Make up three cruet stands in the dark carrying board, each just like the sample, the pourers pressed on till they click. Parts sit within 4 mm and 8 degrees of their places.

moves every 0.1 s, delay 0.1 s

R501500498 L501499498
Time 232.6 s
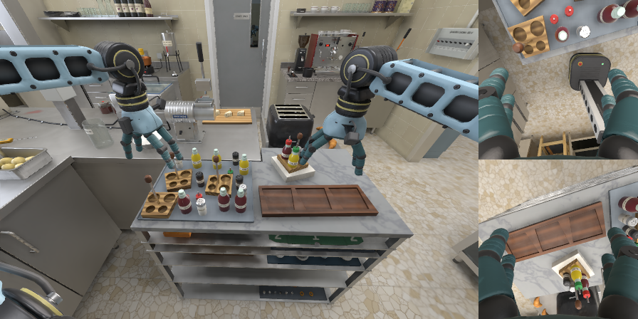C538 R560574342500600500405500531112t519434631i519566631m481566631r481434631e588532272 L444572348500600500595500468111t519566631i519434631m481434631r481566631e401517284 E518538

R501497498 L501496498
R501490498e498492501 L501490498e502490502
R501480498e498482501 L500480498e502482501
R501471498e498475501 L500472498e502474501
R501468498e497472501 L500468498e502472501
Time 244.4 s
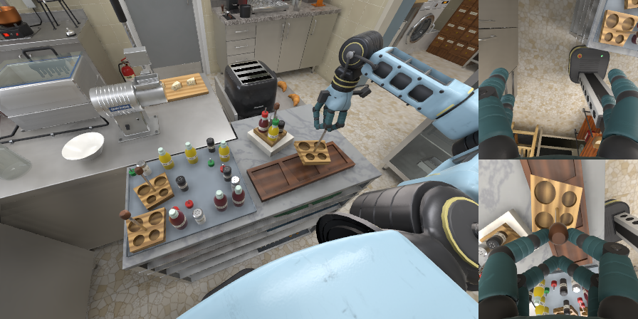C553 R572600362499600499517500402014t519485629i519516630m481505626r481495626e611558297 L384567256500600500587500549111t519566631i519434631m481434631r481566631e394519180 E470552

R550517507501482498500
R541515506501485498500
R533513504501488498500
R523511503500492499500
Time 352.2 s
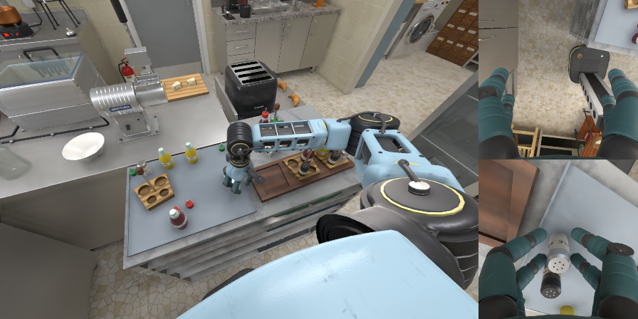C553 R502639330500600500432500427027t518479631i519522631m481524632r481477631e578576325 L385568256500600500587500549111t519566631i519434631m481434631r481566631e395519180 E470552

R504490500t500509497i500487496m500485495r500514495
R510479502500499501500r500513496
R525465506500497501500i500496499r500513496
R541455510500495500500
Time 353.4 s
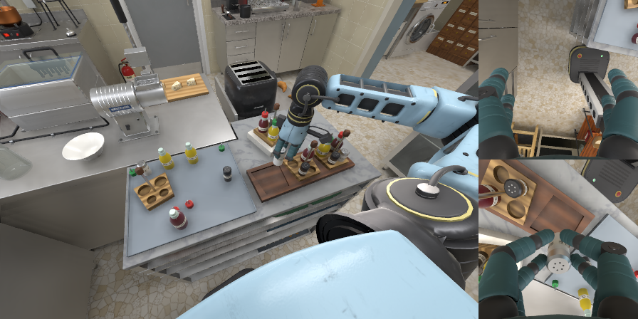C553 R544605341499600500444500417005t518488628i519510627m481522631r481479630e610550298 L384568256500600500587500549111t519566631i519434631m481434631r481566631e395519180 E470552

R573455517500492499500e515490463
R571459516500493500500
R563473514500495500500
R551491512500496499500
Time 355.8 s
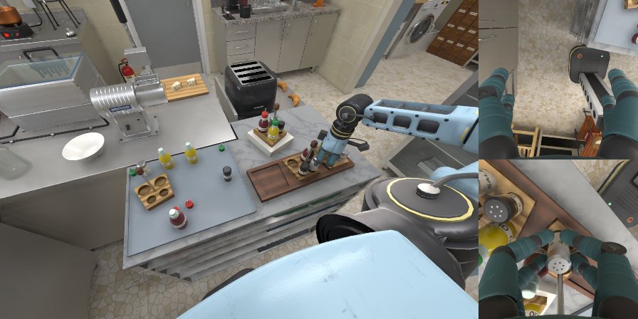C553 R578631350500600500454500411005t518488628i519510627m481522631r481479630e614548288 L384568256500600500587500549111t519566631i519434631m481434631r481566631e395519180 E470552

R499503497
R499505498
R500506498
R500506498
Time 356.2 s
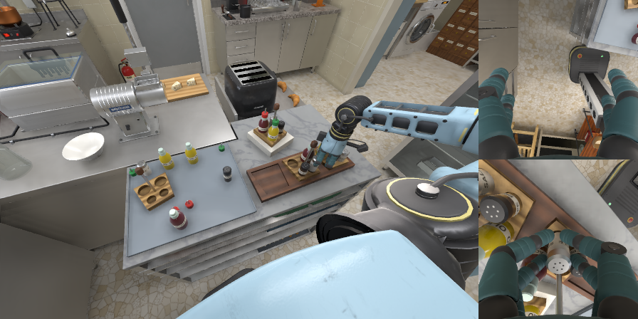C553 R578632349500600500454500411005t518488628i519510627m481522631r481479630e614548288 L384568256500600500587500549111t519566631i519434631m481434631r481566631e395519180 E470552

R500506499
R500507499
R500507499
R501507499
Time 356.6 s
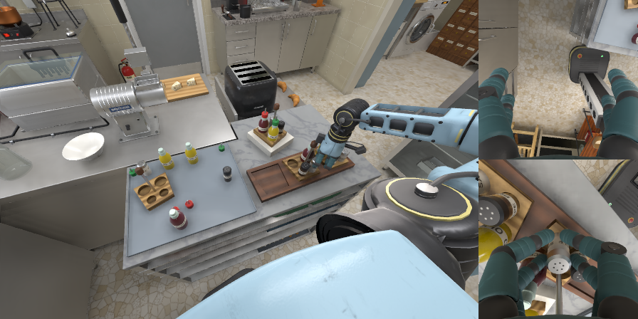C553 R578634349500600500453500411005t518488628i519510627m481522631r481479630e614548289 L384568256500600500587500549111t519566631i519434631m481434631r481566631e395519180 E470552

R500506498
R500504498
hold
R500500499
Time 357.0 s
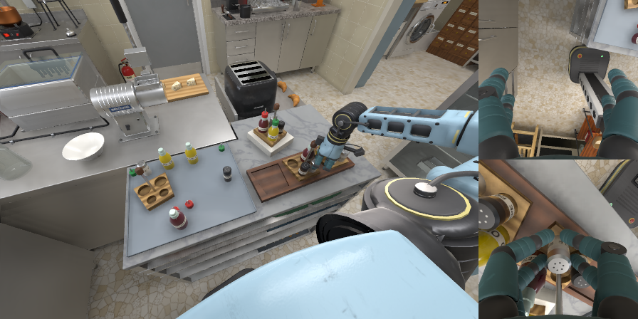C553 R578636349500600500453500411005t518488628i519510627m481522631r481479630e614549290 L384568256500600500587500549111t519566631i519434631m481434631r481566631e395519180 E470552

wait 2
Rt500497501i500503501m500489497r500510497
R500498499t500487503i500514504m500501500r500499500
R500497499t500476503i500526504m500514500r500486501
R500494499t500475502i500528503m500518500r500482500
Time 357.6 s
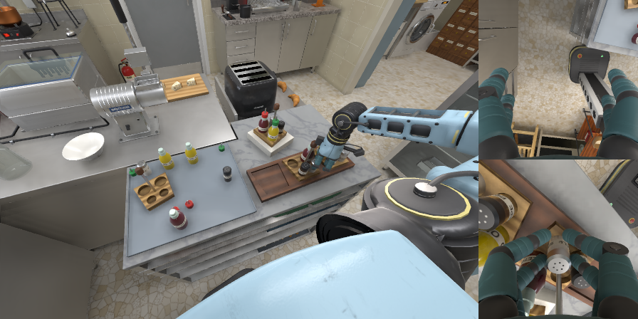C553 R578636349500600500454500411019t518481630i519516629m481523631r481477631e614549290 L384568256500600500587500549111t519566631i519434631m481434631r481566631e395519180 E470552

R500486499i500520501m500517500r500483500
R500475499m500510500r500490500
R498455499m500504500
R494438499
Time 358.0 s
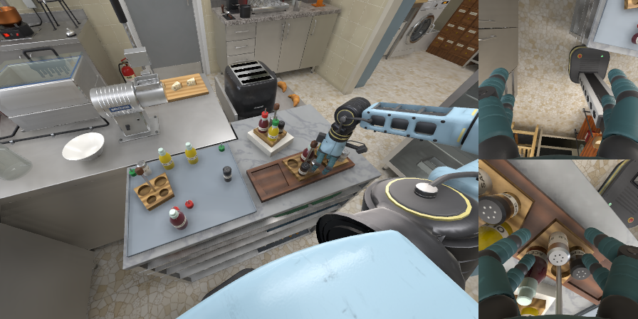C553 R578629349500600500453500411063t518460631i519539631m481540631r481460631e614547288 L384568256500600500587500549111t519566631i519434631m481434631r481566631e395519180 E470552

R481428501500497500500e501500496
R467428502499492500500e498506509
R449440504499481499500
R435454506499471498500
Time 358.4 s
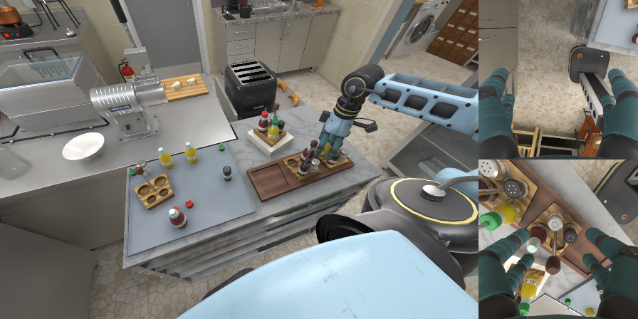C553 R571609350500600501458501409064t518460631i519540631m481540631r481460631e615547287 L384567256500600500587500549111t519566631i519434631m481434631r481566631e395519181 E470552

R425472508499463497500
R419484508499460497500
R416496508500459497500
R416503507500459497500
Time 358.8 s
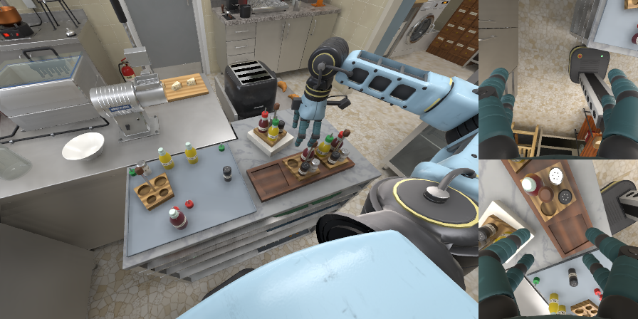C553 R548600353504600500496500400064t518460631i519540631m481540631r481460631e607553303 L384567256500600500587500549111t519566631i519434631m481434631r481566631e395519180 E470552

R417509506501459497500e439519555
R417513506501459497500
R418516506502459497500
R418518506503459498500
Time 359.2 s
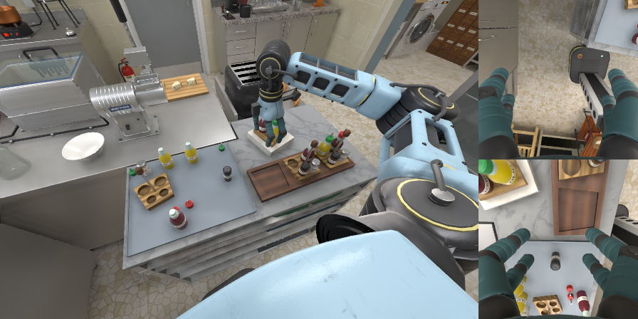C553 R521602356507600502541499409064t518460631i519540631m481540631r481460631e589560322 L385567256500600500587500549111t519566631i519434631m481434631r481566631e395519180 E470552

R419519506503459498500
R419520507503459499500
R419520507504459499500
R420520507504459500500
